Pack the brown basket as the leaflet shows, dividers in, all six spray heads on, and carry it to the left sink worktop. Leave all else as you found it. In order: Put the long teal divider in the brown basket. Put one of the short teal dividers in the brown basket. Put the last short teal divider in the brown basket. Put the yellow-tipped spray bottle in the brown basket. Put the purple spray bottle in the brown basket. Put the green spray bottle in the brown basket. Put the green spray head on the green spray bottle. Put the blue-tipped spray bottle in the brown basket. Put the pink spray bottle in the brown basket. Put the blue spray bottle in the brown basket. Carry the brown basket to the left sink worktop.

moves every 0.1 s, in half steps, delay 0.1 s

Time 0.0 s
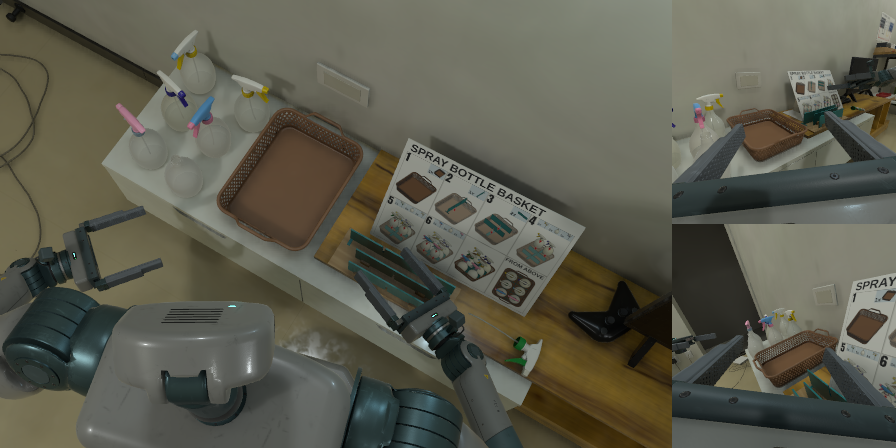C570 R525867363441507580574544551128e582823236 L402869378592507538539484409128e329807290

R500498498 L500498498
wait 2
Re506506498 Le494502498
Re508510498 L500496500e490506496
R500498500e512514496 Le486508496
Re514516496 Le484508494
Re518518496 Le484510494
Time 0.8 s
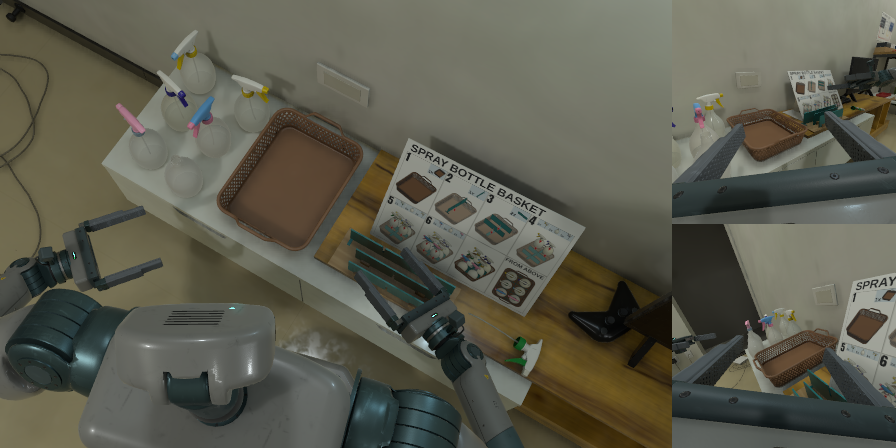C570 R525867363441507580574544551128e583825235 L402869378592507538539484409128e327808290

Re520520494 Le482512492
Re524522494 Le480514492
R500496498e524526494 Le478516492
Re528528494 Le476516492
Re528528496 Le476516494
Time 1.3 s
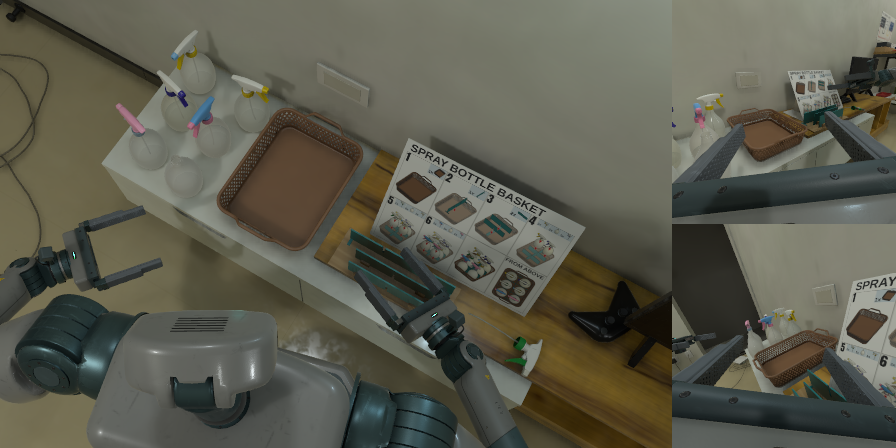C570 R525867363441507580574544551128e588830234 L402869378592507538539484409128e323811288

Re528528498 Le476516494
Re528528498 Le478518494
Re528530500 Le478518494
Re528530500 Le478518494
Re528530502 Le478518494
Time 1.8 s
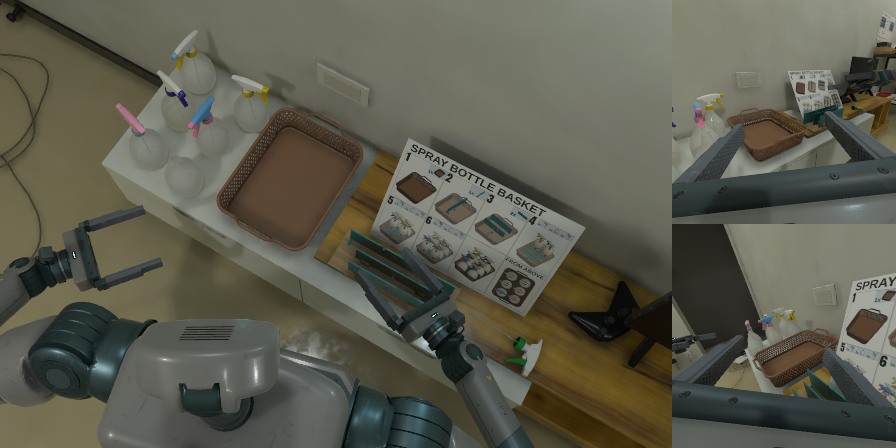C570 R525867363441507580574544551128e594836234 L402869378592507538539484409128e318815287

Re530528502 Le480518496
Re528528504 Le480518496
Re528526504 Le482518496
Re528526506 Le482518496
Re528526506 Le484518496
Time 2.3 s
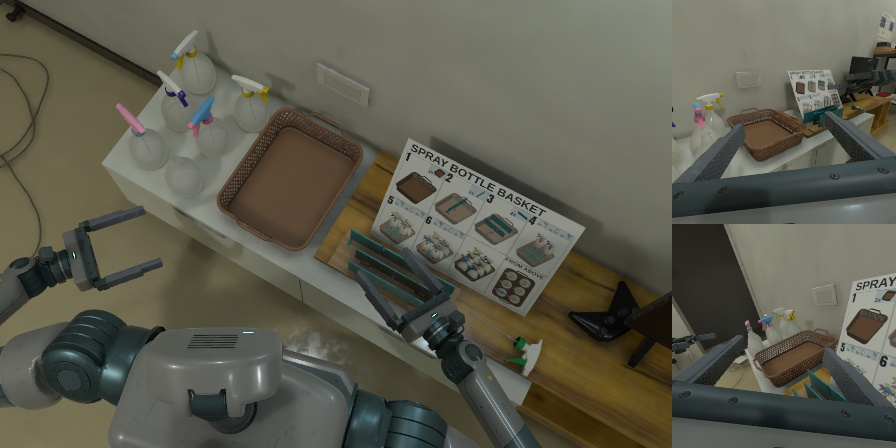C570 R525867363441507580574544551128e600841235 L402869378592507538539484409128e314818286

Re528526508 Le484518496
Re528526508 Le484518496
R500500500e526524508 L502500498e486518496
Re522520508 Le490516496
R500500498e516516506 Le492514496
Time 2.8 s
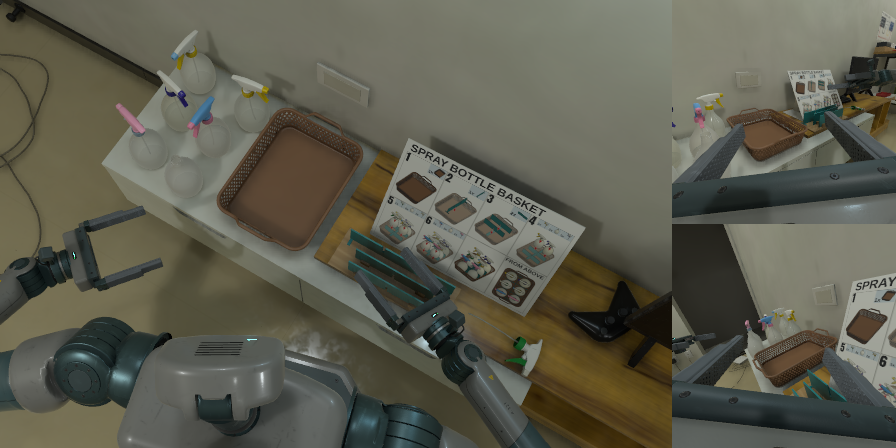C570 R525867363441507580574544551128e606846237 L403869378592507538539484409128e311821285

Re512514504 Le494512496
hold
Re506508502 Le498508498
hold
hold
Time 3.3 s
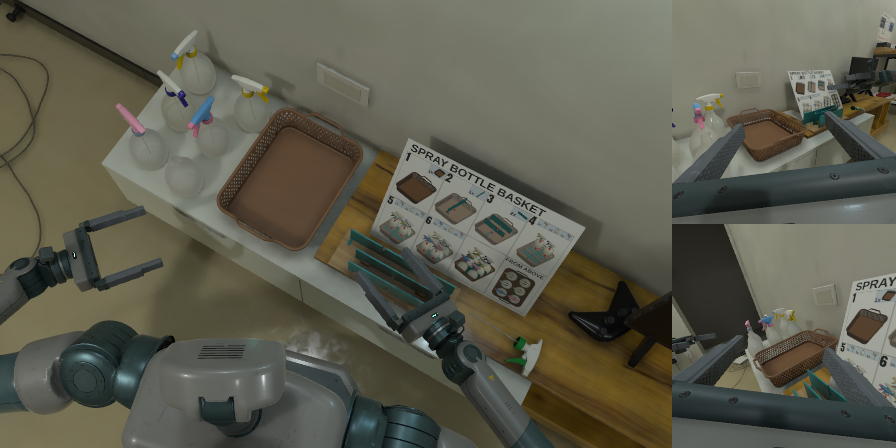C570 R525867363441507580574544551128e608848237 L403869378592507538539484409128e310823285

hold
hold
B501503499
B504513498
B508528496
B512542494
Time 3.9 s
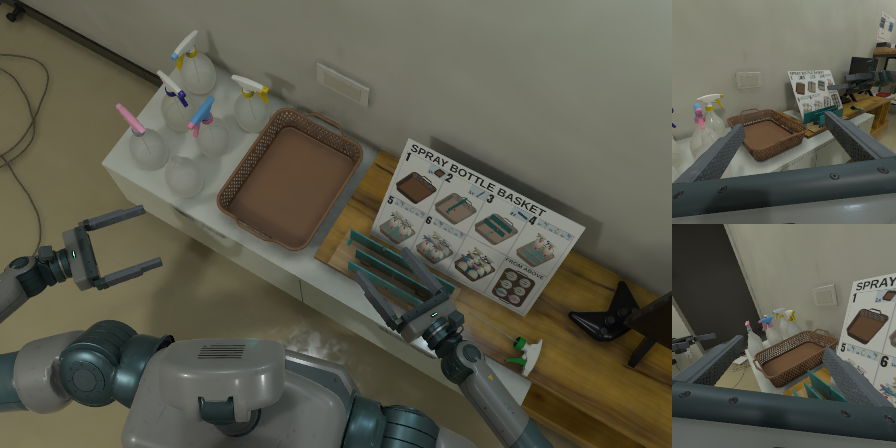C570 R523867364441507580574544551128e603848239 L401869380592507538538485409128e305823289

B515551492
B517556491
R500500500 B517557490
B516555491
B514548492
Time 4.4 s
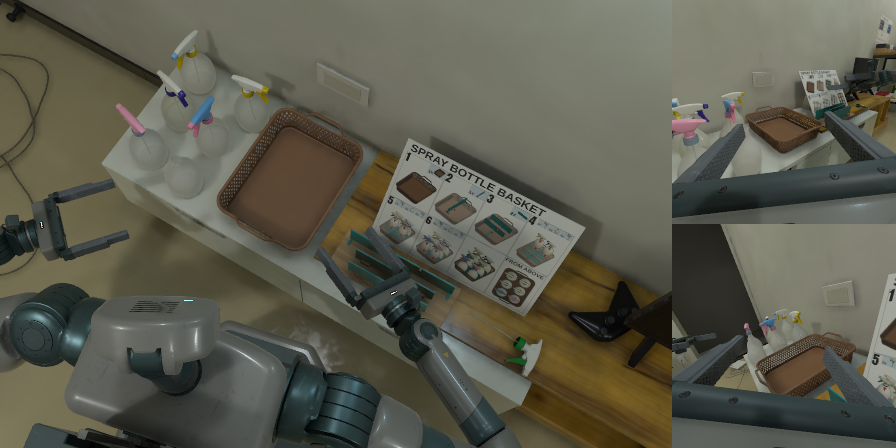C570 R501867378444507582576544548128e577848251 L379869398594507535535484408128e281823310

B511537494
B507523496
B503509498
hold
hold
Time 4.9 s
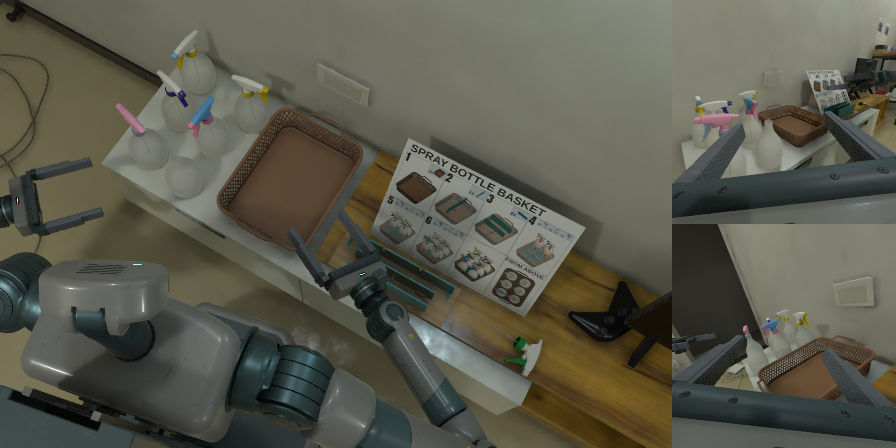C570 R490867385445507583577544547128e567848255 L369869407594507533534484407128e272823318

hold
hold
hold
hold
R514506496498494492492 L514472496504508498500
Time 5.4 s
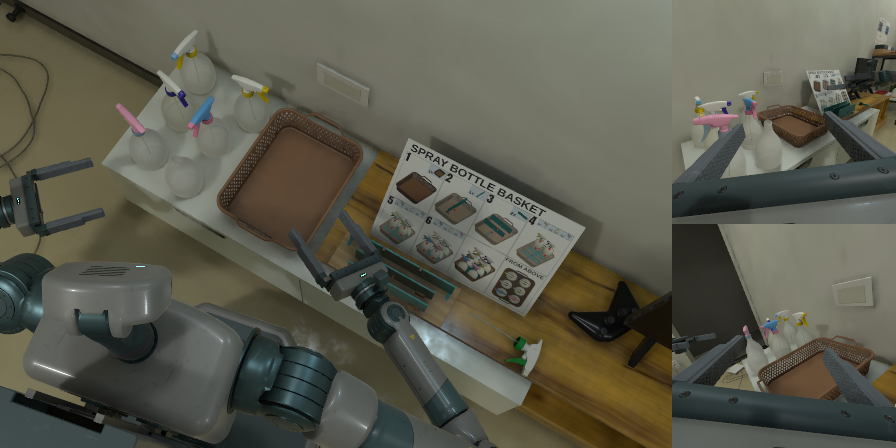C570 R491867385445507583577544547128e567848255 L369869406594507533534484407128e272823318

R530514494494490484479 L530446494508516498495
R550524490490482474500 L548412492514526496500
R562530488488478470487 L558394490518532496493e488460568
R572534486486476466500 L564380488520534494500e490456578
R574534484486476464488 L564376488520536494497
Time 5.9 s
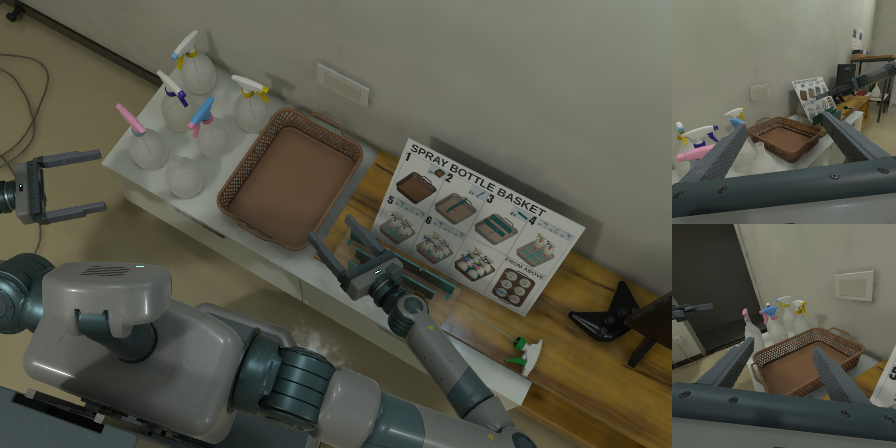C570 R500872384438522575577534554094e580831262 L378853405598502517517493402120e270817328

R578534482486476462500e554386542 L564374486520538494500
R580536482486474462487e542402532 L564374486520538494497
R580536480484474462500 L564374486520538494500
R578536482484476462487 L562378486520536494497e512428612
R570532484486478466500 L554392488518532494500e514416606
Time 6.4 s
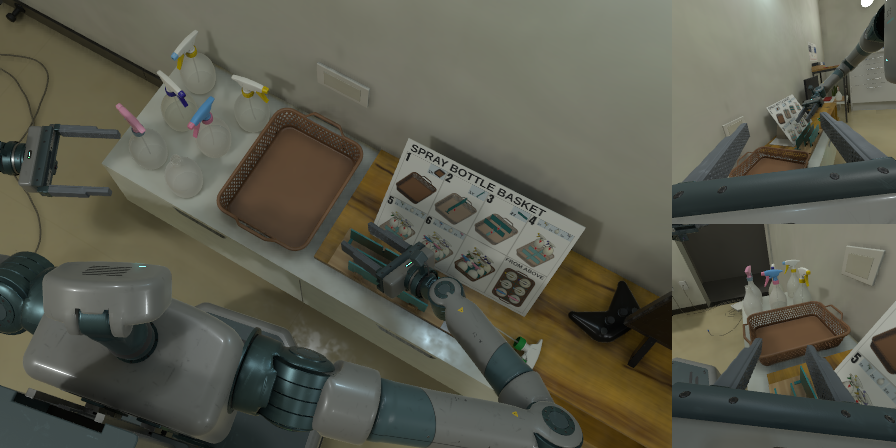C570 R516880381435546560573519565056e589811270 L392827403599498490490507401111e270806349

R560528486488482472500 L546408488516528494500e520384606
R552524488490484476487 L538420490514524496496e526356606
R556524488490484474500 L538416492514524496500e544334608
R564526486488480468487 L548402490516528496497e560334608
R574530484488476464500 L556388488518532494500e574350604
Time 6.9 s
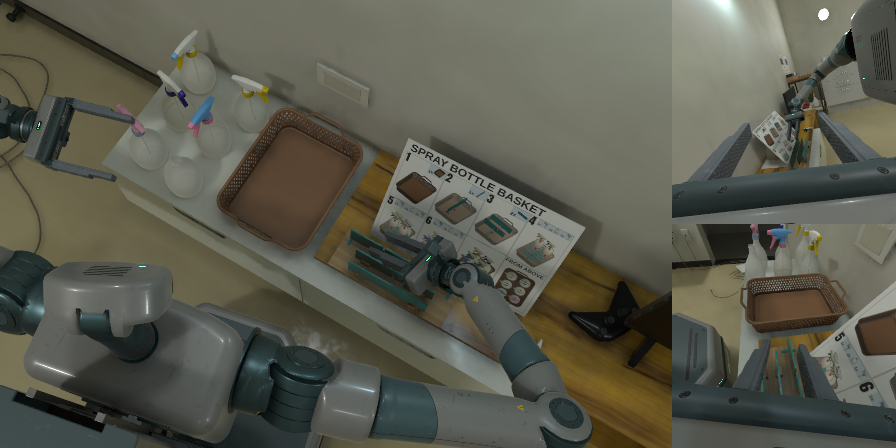C570 R528885378438563548567510573031e590806272 L401808401596498470471518406104e276777371

R578534484486476462494 L562380486520536492497e582370596
R570540484486476464500 L562378488520538492500
R556546488486476464500 L560378486520538492497
R536546492488478468500 L560378488520536494500
R520544496490482472500 L558380488518536494497
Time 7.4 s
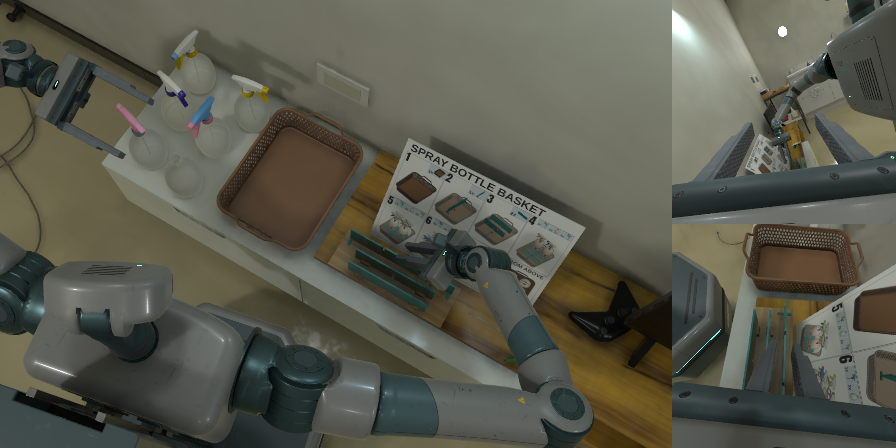C570 R541894376450581531555502584025e591807278 L414783399584501446449533421098e294752389

R508532498492488480500 L558378488518536494500
L556378488518536492497
L556380488520536492500e608416542
L554384490520536492500
L548396492516532494500
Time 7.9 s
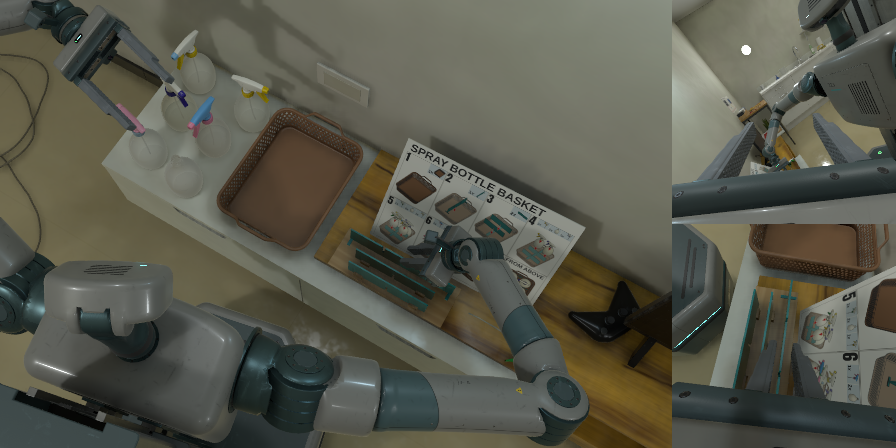C570 R542898376455586526550500586025e590809281 L426759398567507426432545442092e314734398

L538416494512526496500
L524444496508516496500
L512470496
hold
hold
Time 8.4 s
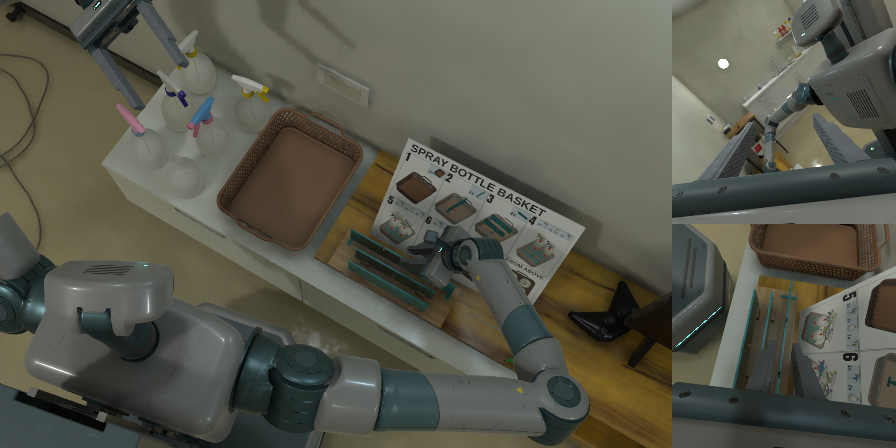C570 R542898376455586526550500586025e590809281 L432747397558511419426550454092e325727401

L498498500500500500500
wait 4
L496498498
R498496498
hold
hold
hold
